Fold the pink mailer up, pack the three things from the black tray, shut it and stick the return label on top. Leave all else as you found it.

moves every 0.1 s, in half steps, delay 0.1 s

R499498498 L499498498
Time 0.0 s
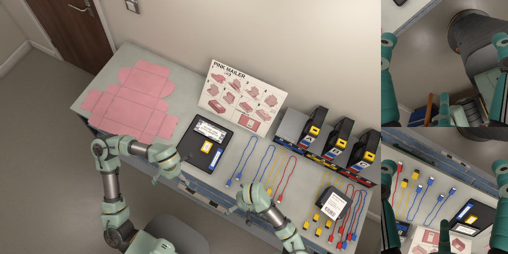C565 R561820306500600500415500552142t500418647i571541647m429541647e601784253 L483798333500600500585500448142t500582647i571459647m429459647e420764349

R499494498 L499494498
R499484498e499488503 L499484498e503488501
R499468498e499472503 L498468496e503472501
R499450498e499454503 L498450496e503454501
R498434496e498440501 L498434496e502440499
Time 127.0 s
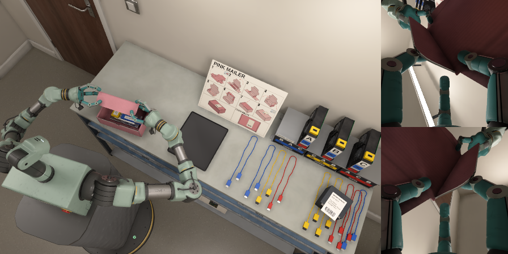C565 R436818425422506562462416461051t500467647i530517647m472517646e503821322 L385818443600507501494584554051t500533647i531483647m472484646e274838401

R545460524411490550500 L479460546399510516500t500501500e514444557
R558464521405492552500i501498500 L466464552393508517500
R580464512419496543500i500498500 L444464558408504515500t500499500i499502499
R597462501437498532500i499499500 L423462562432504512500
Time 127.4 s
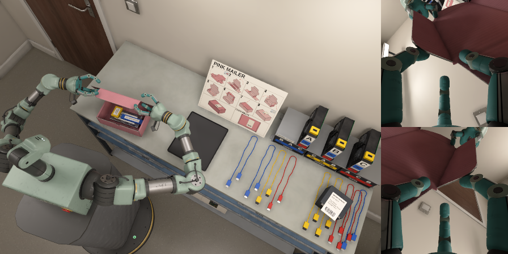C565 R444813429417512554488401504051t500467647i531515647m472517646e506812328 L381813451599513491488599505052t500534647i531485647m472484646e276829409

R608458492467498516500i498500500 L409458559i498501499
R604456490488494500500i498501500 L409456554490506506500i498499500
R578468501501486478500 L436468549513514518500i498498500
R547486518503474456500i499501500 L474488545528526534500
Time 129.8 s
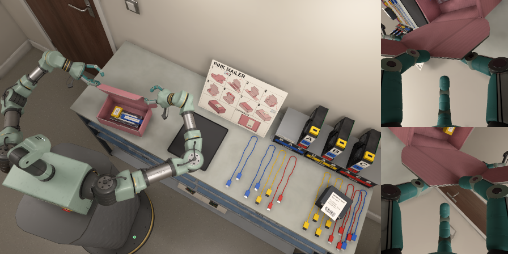C565 R453821439430556543450417526050t500467647i529516647m472517646e505799344 L381821464582557490444582510050t500533647i529483646m472484646e283809423

R496506474475558513500 L486506478473444505500e465526474
R491506475470556516500 L490506476465444505500
R489506474465552519500 L493508474458446505500i499501501
R485508476460544527500i498500500 L496508474451454504500
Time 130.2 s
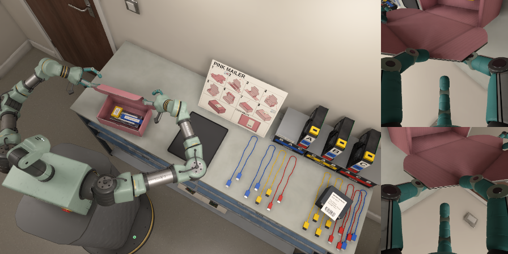C565 R452822436440559554467420550051t500467647i531516647m472517646e508798336 L379822461581559505443580481051t500533647i530483646m472484646e278812419

R483508480457534534500 L500510474446466500500i498501501
R482510486460516541500i497500499 L504510476444484493500i497501500
R480510491466500547500 L509512480444500485500t500501500i496501499
R480510498478484551500i496501499 L513510487450516472500i495501499
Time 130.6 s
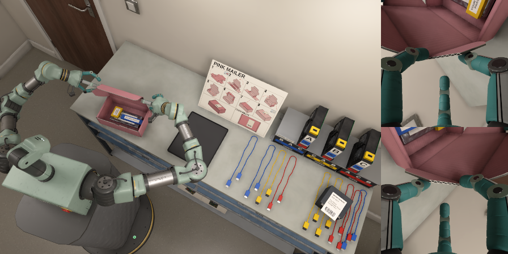C565 R450824433435558550489428569051t500468647i531516647m472517646e507799336 L379824458581558499449571452051t500532647i532483647m472484646e278814418

R479508501490472553500i495500499 L517510489461528463500i494501499
R479506504504462549500t500499500 L517508489473538460500i494501499
R479504504515454543500i495500500 L517504489485546457500
R479502501522450536500 L516502488495550458500
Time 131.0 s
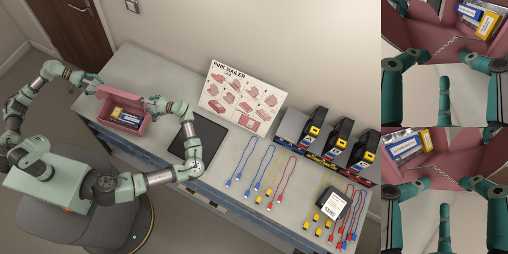C565 R447825433415540535496429570050t500467647i529517646m472517646e504807342 L382825455588540475453571447050t500533646i529483647m472484646e285820419

R480500498529448531500i496499500 L515502486504552457500
R479502497532448529500i498499500 L512502485509552457500i497502499
R480502494536448527500i500499500 L510504482513552457500
R478506490540452527500i502500500 L510506478516548454500i499501499
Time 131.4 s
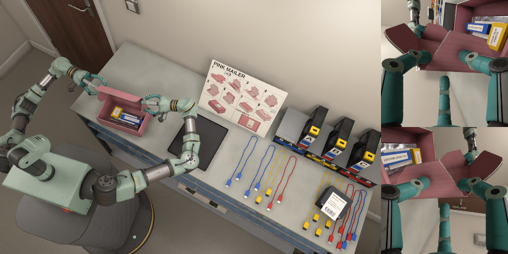C565 R444826432404522515490419557049t500466647i526517646m472517646e497812352 L384826453584522451456581461048t500533646i526484646m472484646e295820423

R474508485544458522500i503500500 L509510473521542454500i500501499
R475514478547466515500 L505514466529534459500i503499500
R474520469551474506500 L499520461534524465500t500502501i503499501
R476526461553484495500 L492524453546514472500i503499501
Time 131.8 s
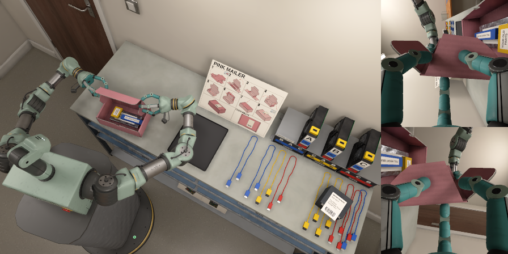C565 R441827429401511499489407535050t500467646i528517647m472517646e492814359 L384827449577511437470593480049t500533646i527484646m472484646e303820424

R478530453557494486500 L486530450554506476500
R481534451558500480500 L481534451557502479500
R484536451558500480500m500499500 L482536455558500480500
R490538457555494475500 L480538463557506486500t500499500
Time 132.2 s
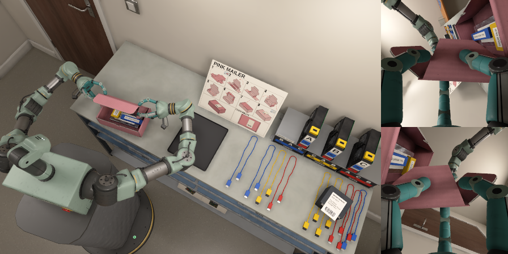C565 R438833423402519501481402506051t500467646i528517647m471518646e495817351 L382833442577520439481598507051t500534647i528484647m471482646e295825420

R497536464551488468500m501498500 L479536470558512495500
R501532471545486458500 L479532478560514505500m501502500
R501528476538488451500m502497500 L482528483561512514500
R501524478536492447500 L485524483561508519500e469478500
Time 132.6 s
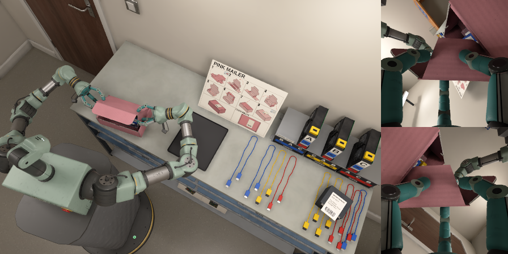C565 R438839418407537502463409480052t500467646i528517647m470518647e499816346 L379839438574538444483591538052t500534647i529484647m470482647e289824419

R499524479535496446500m503496499 L488522484562504520500m503503500e468480498
R499526479538500448500 L489524483563502518500e464488492
R499526487534502456500m504495499 L492524486555498513500m503504499
R507508507496508490500 L496502505503492508500
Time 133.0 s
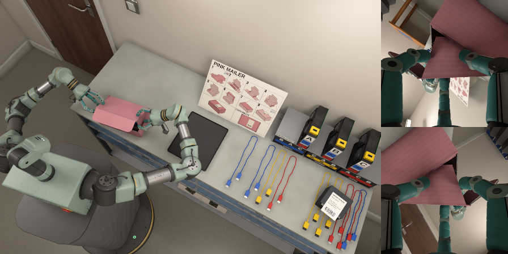C565 R438844416421560510441428464051t500467647i528517647m470517647e502811341 L378844437568561459476572565051t500533647i529484647m470482647e283821418

R515484531452512530500 L501474525444486504500m503503499
R523456545424516556500m504496499 L505448542405484502500
R525434544420516561500 L506434548400484501500m501500500
R537414522442512547500m502499500 L492426547425490500500m499499500
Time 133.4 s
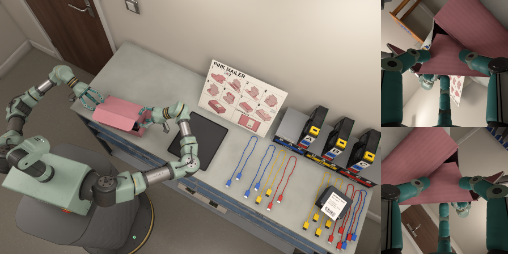C565 R441840420411546501454412491049t500467647i528517647m473514646e499812349 L378839441570546446470588536049t500533647i529484647m473485646e289820421

R550398493464508529500m501500500 L474422545453492501500m499498500
R541380472488508515500m498502500 L467438542473490502500
R516370462500512504500m498503500 L474460542482486509500m499499500
R467370466513524499500 L491488543476472518500
